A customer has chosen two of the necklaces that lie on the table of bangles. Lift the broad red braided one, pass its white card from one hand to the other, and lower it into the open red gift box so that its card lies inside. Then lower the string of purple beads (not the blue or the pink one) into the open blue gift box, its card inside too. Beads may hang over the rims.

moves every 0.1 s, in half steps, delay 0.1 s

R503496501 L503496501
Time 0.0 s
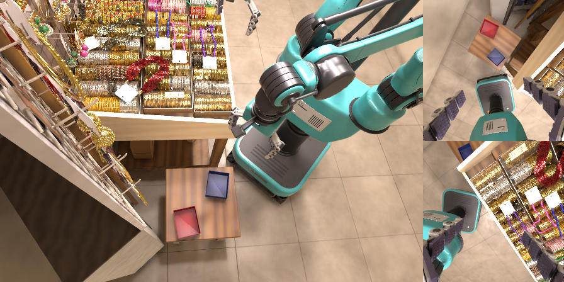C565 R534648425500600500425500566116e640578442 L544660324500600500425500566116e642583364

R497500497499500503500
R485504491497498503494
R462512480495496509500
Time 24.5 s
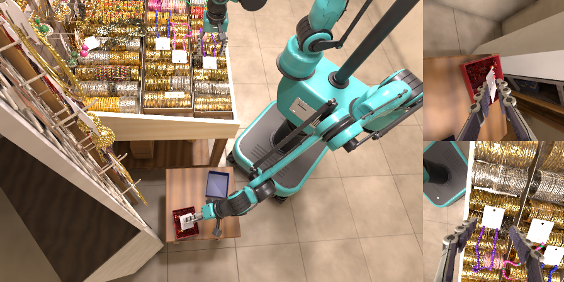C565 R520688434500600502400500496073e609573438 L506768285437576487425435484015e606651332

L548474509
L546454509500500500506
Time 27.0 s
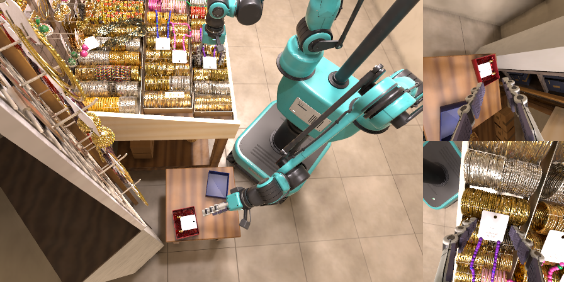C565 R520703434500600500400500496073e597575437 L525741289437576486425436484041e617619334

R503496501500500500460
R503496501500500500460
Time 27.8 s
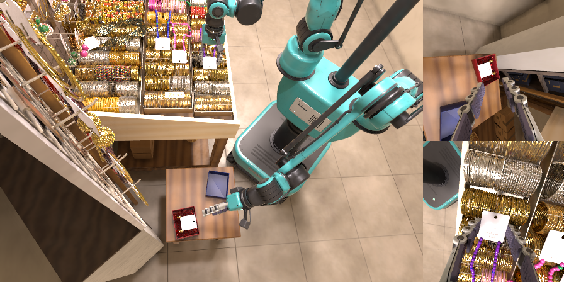C565 R520703434500600500400500496054e597575437 L525741289437576486425436484041e617619334

hold
hold
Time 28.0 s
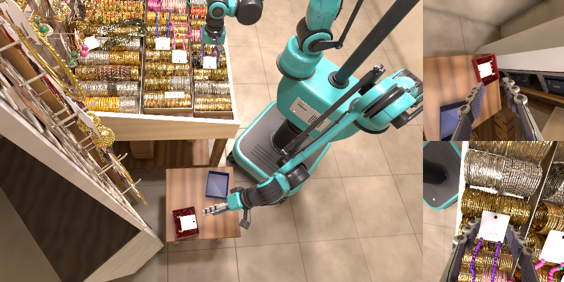C565 R520703434500600500400500496054e596575437 L525741289437576486425436484041e617619334

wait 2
R502492499 L506496495
R502488499 L513496490
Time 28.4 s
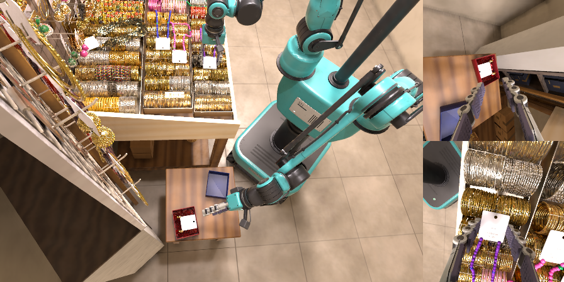C565 R520703434501600500400501496054e596575437 L525741289437576486425436484041e617619334

R503476501498500501500 L526496479
R503466501496500502500 L537496470
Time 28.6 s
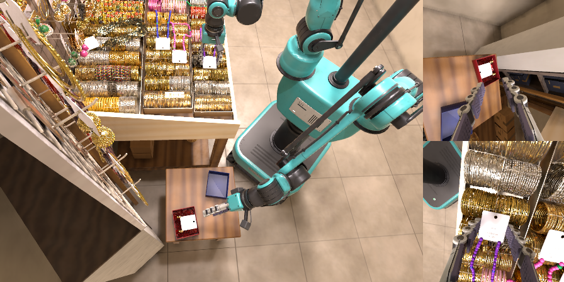C565 R520702434501600500400501496054e597575437 L526741288437576486425436484041e617619334

R503448501492500502500 L552496456
R504434498489500501500 L563496446
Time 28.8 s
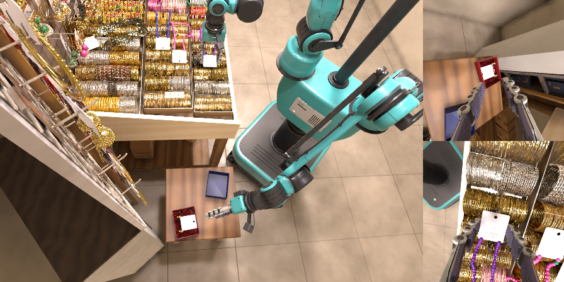C565 R520699434500600499400500496054e599575438 L529741285437576486425435484041e619619333

R505416496487498500500 L574498437
R506400493487496500500 L577498433
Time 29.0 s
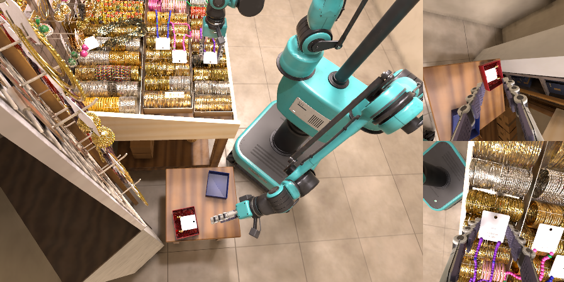C565 R520694434500600496400500495054e603574438 L534741281437576486425435484041e621618330

R506386489486492498500 L579498433
R507374481486488498500 L574496437
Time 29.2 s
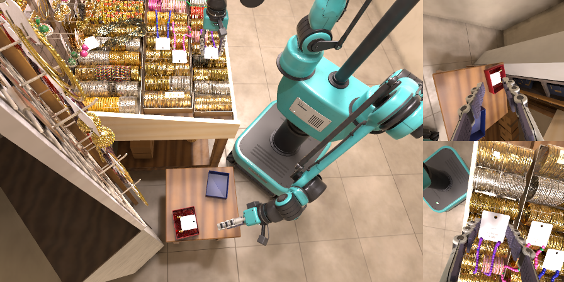C565 R520686433501600492400500494054e609573438 L540741275437576487425435484041e624618327

R509368476486486498500 L566496443
R510364469488482499500 L556496454
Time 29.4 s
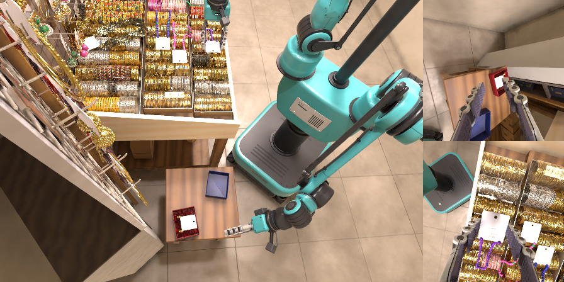C565 R520676432502599488400501491054e615573438 L546741270437576487425435484041e627618324

R512368459490478498500 L541498465
R514376449495474498500 L528498476
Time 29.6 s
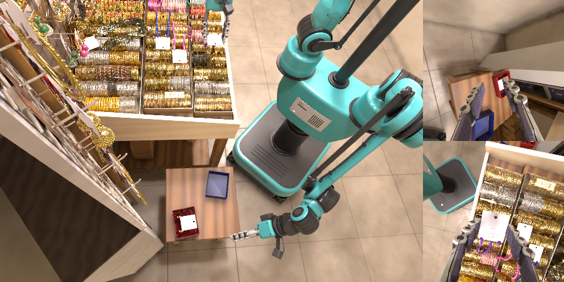C565 R521665430503599485401501486054e620574438 L551741266437576487425435484041e630618321

R516392435497472497500
R519408423499470498500 L508496494
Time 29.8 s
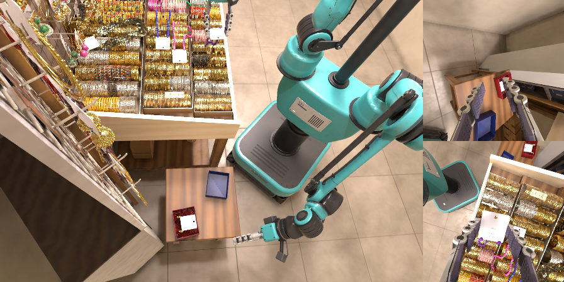C565 R522655425504599484402501479054e624574438 L553741265437576487425435484041e631618320

R522424408499468498500
R524440399499468498500
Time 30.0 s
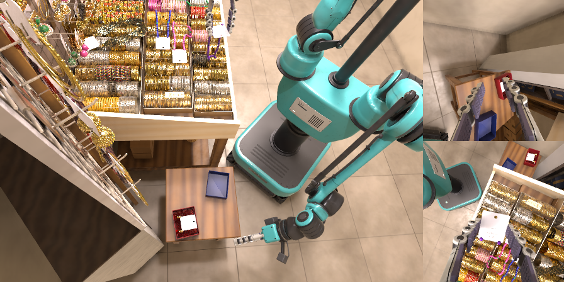C565 R523648419506599485404502471054e625574439 L553741264437576487425435484041e632618320

R525458387499468498500
R527472377499470498500
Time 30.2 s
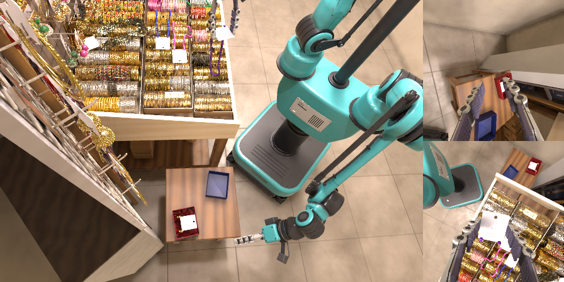C565 R525644411508599486407502462054e625574440 L553741264437576486425435484041e632618320

R529484368499470498500
R531492362498470496500
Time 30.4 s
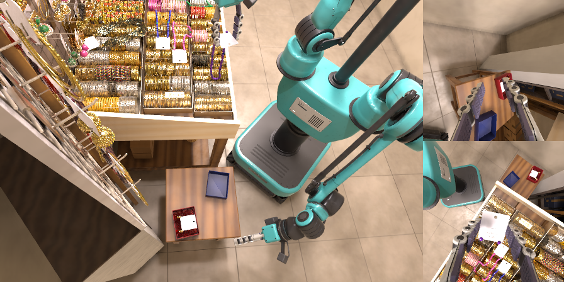C565 R527642401510599487411503454054e624574441 L553741264437576486425436484041e632618320

R532496360498468496500
R532496360498468496500
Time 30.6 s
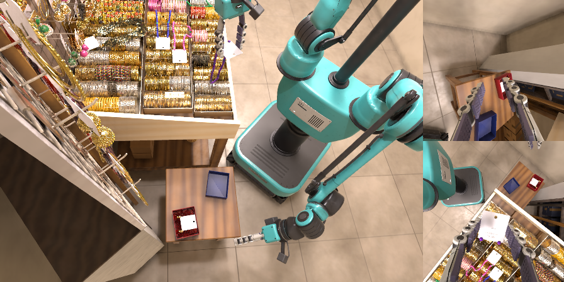C565 R529641390512599488415504447054e621574441 L553741264437576486425436484041e632618320

R532496360499468498500
R530498360499470498500
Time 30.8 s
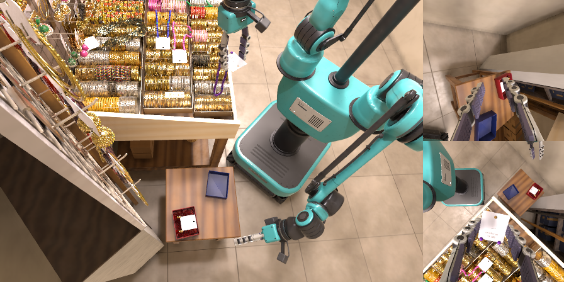C565 R532641378513599490420505440054e617573440 L553741264437576486425436484041e632618320

R530506365499470498500
R529516372498470496500
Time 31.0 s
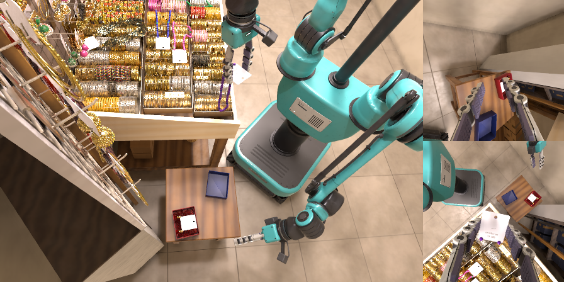C565 R534641367515599492426505433054e612573437 L553741264437576486425436484041e632618320

R526532384497470497500
R522546395497470497500
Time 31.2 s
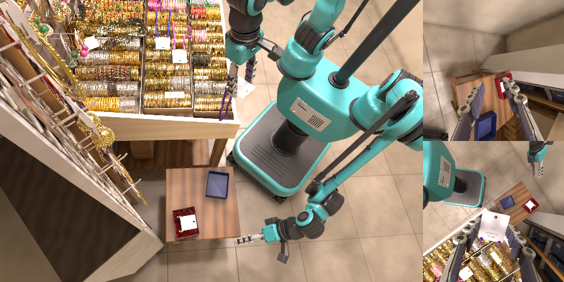C565 R536643357516598493432506427054e608574433 L553741264437576486425436484041e632618320

R520564409499470498500
R517580422499468498500
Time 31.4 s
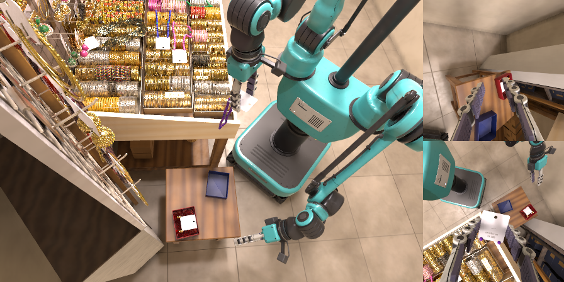C565 R538647348517598494438506421054e604574429 L553741264437576486425436484041e632618320

R514598434499468498500
R512610446499470498500
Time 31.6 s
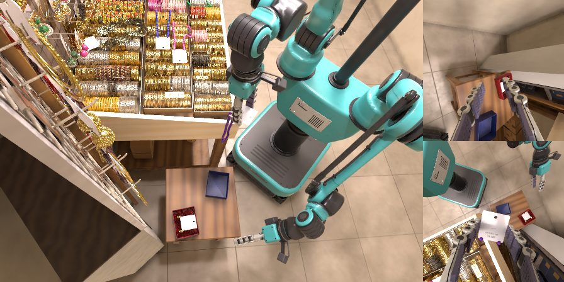C565 R539654342518598496446507416054e600575424 L553741264437576486425436484041e632618320

R510620456499470498500
R510626460501470497500
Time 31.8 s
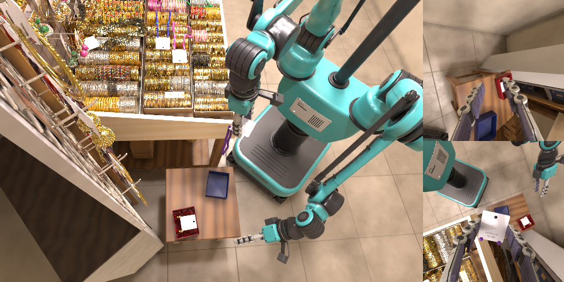C565 R540663337519598497453507412054e597577419 L553741264437576486425436484041e632618320

R509630463502470499500
R508630465502470499500
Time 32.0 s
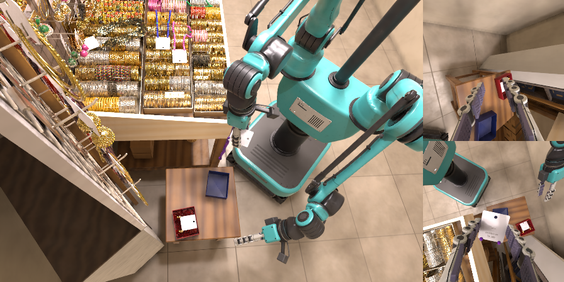C565 R541674334520598499461507408054e593579414 L553741264437576486425436484041e632618320

R508626465500470500500
R507620468499472498500
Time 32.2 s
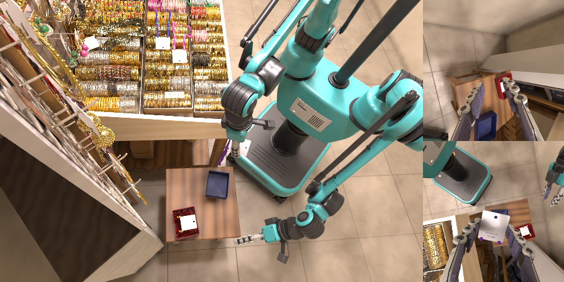C565 R541685331520598502469508405054e590582408 L553741264437576486425436484041e632618320

R506608471499476498500
R506594475499478498500
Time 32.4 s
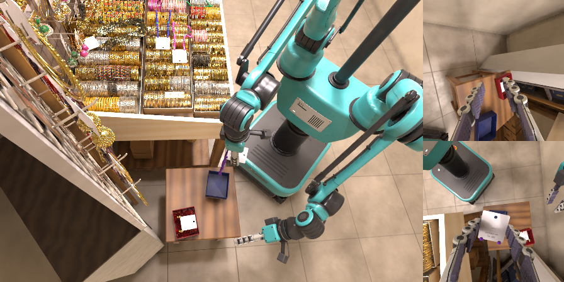C565 R542695328521598503477508403054e586585402 L553741264437576486425436484041e632618320

R504574480500482500500
R504558485500486500500
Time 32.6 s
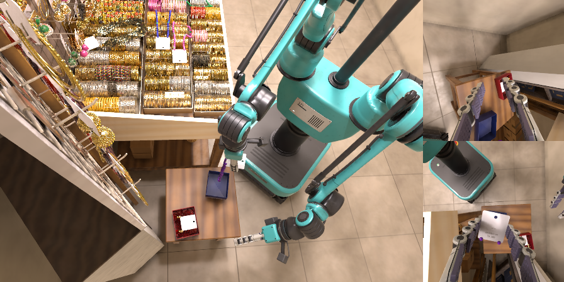C565 R542703326521598504483508402054e583589397 L553741264437576486425436484041e632618320

R504542489500490500500
R503528492
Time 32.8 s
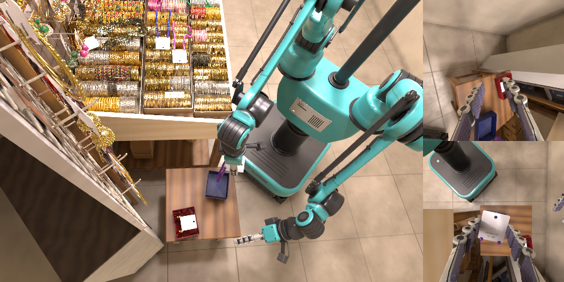C565 R543708325521598505486508401054e581592394 L553741264437576486425436484041e632618320

R503514497500496500500
hold
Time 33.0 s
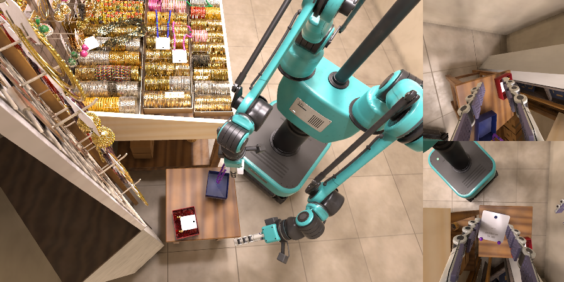C565 R543710324521598506488508401054e580594392 L553741264437576486425435484041e632618320

R500498500
hold
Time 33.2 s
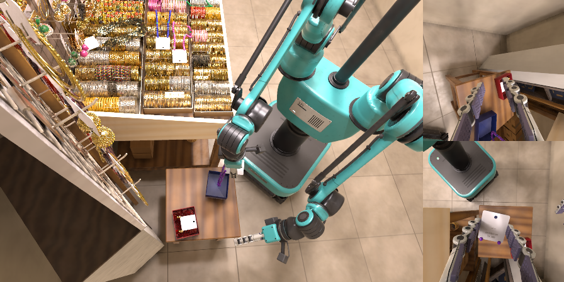C565 R543711324521598506489508401054e580594391 L553741264437576486425435484041e632618320

hold
hold
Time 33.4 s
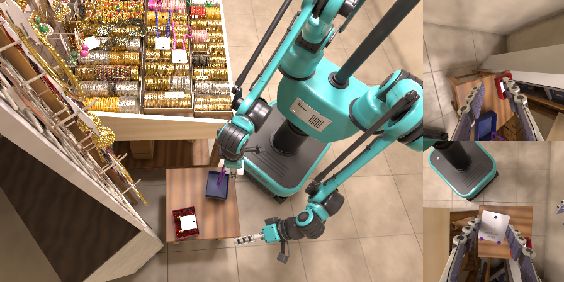C565 R543711324521598506489508401054e580594391 L553741264437576486425435484041e632618320

hold
R499496503 L499498503
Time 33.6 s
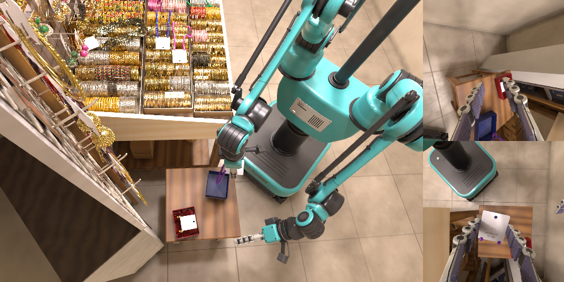C565 R543711324521598506489508401054e580594391 L553741264437576486425435484041e632618320

hold
hold
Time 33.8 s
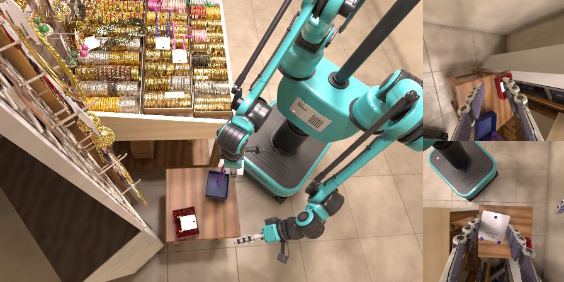C565 R543711324521598506489508401054e580594391 L553741264437576487425435484041e632618320

hold
R501508502501500502500
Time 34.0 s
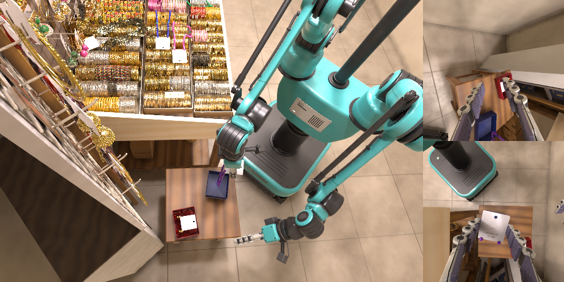C565 R542711324521598506489508401054e580594391 L553741264437576486425435484041e632618320

R503522501500500504500
R503546501501500511500
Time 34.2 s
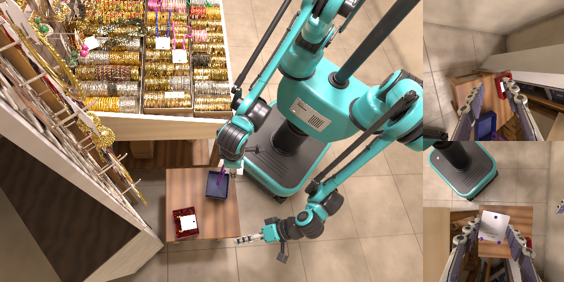C565 R542712324521598506489508401054e580594391 L553741264437576486425435484041e632618320

R505568502502498514500
R503586503503498516500
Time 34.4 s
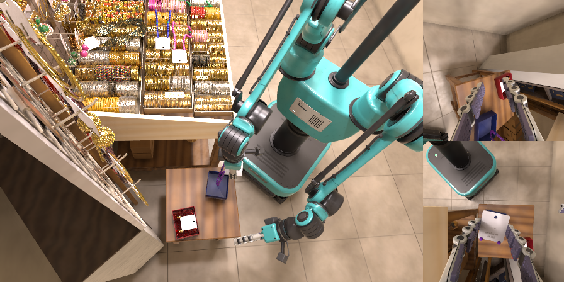C565 R543716324518598506489508401054e580595390 L553741264437576486425435484041e632618320

R502598504502498519500
R495606503501498517500
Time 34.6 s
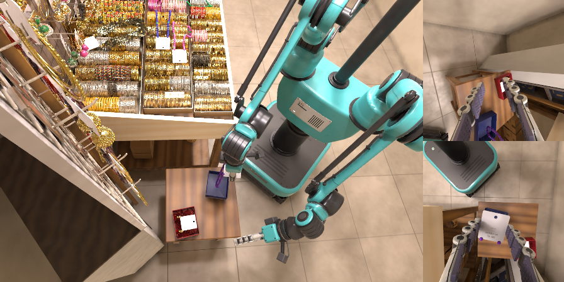C565 R543723324514599507489509401054e579598387 L553741264437576486425435484041e632618320

R491610504502500514500
R483612506502500510500
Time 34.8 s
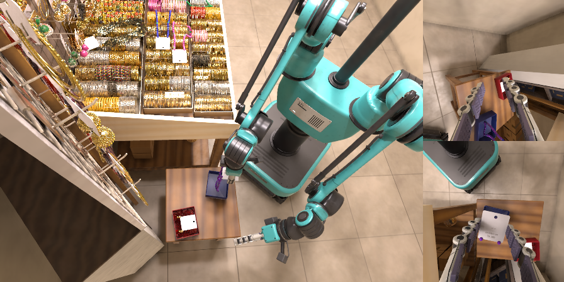C565 R542732324508599508489508401054e578602383 L553741264437576486425436484041e632618320

R479614507502500508500
R477614508501500506500
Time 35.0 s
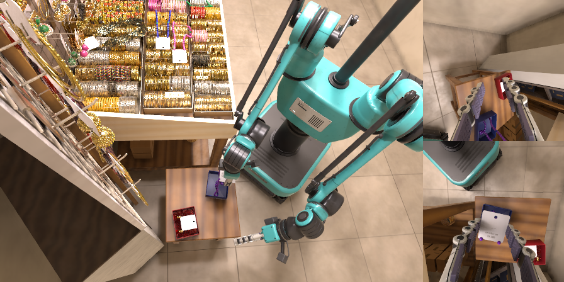C565 R541742324506599508488509401054e576607379 L553741264437576486425436484041e632618320

R477612508501500506500
R479608507501500506500
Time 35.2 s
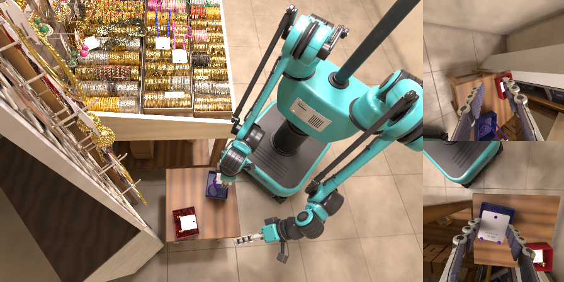C565 R539752325504600508488509401054e573614375 L553741264437576486425436484041e632618320

R481600507501500506500
R487586506
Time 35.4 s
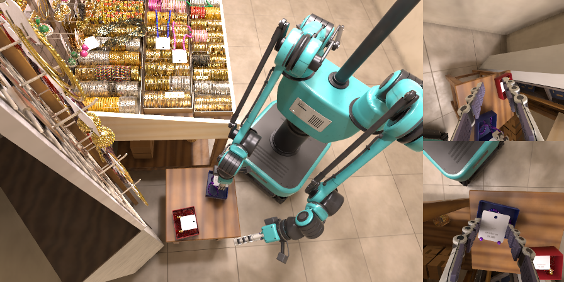C565 R537761325502600509488509401054e570621372 L553741264437576486425436484041e632618320

R491572504
R496558502
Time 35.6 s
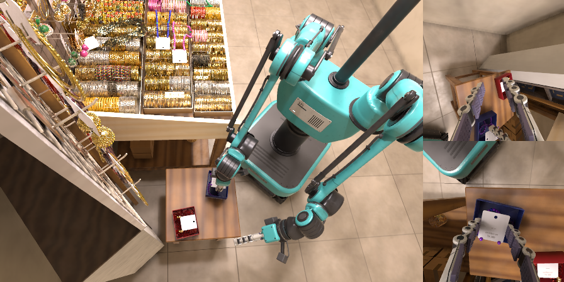C565 R536768326501600509488509401054e568628370 L553741264437576486425436484041e632618320

R498548501
R501534502
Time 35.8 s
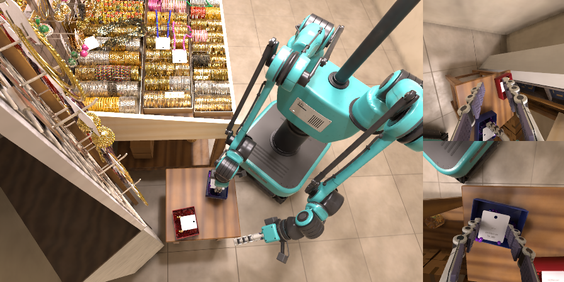C565 R536773326501600509488509401054e567633368 L553741264437576486425435484041e632618320

R501522502
R501510502
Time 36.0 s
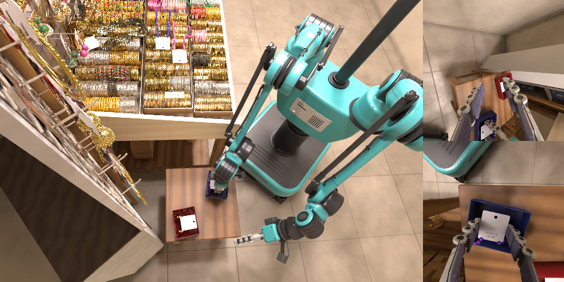C565 R536776326501600509488509401054e566636367 L553741264437576486425435484041e632618320

hold
hold
